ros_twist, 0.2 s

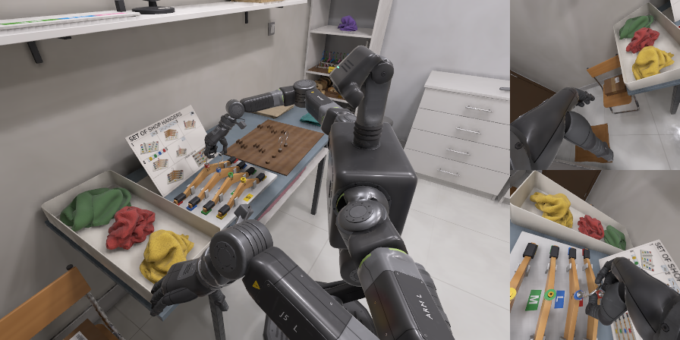R 530 -319 171, 0 -1 -100, 77 64 -1, 10, tips 17 30 106, 18 65 108, 7 44 74, -10 40 66, -21 39 60. L 355 382 293, 0 0 -100, -100 0 0, 96, tips 15 12 123, 21 -106 124, 4 -106 125, -13 -107 122, -28 -104 102. Base. Camera 186 653 806, 15 -81 -57, -98 -18 0

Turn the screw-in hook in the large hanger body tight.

right_twist: {linear: {x: -0.005, y: 0.003, z: -0.003}, angular: {x: 0.02, y: 0.01, z: -1.37}}
right_gripper: {position: 0.010}
right_thumb: {thumb_x: 0.003, thumb_y: -0.005, thumb_z: 0.000}
right_index: {index_x: 0.000, index_y: 0.000, index_z: 0.000}
right_middle: {middle_x: 0.000, middle_y: 0.000, middle_z: 0.000}
right_ring: {ring_x: 0.000, ring_y: 0.000, ring_z: 0.000}
right_little: {little_x: 0.000, little_y: 0.000, little_z: 0.000}
left_twist: {linear: {x: 0.002, y: 0.002, z: -0.001}, angular: {x: 0.00, y: 0.00, z: 0.00}}
left_gripper: {position: 0.096}
left_thumb: {thumb_x: 0.000, thumb_y: 0.000, thumb_z: 0.000}
left_index: {index_x: 0.000, index_y: 0.000, index_z: 0.000}
left_middle: {middle_x: 0.000, middle_y: 0.000, middle_z: 0.000}
left_ring: {ring_x: 0.000, ring_y: 0.000, ring_z: 0.000}
left_little: {little_x: 0.000, little_y: 0.000, little_z: 0.000}
cmd_vel: {linear: {x: 0.000, y: 0.000}, angular: {z: 0.00}}
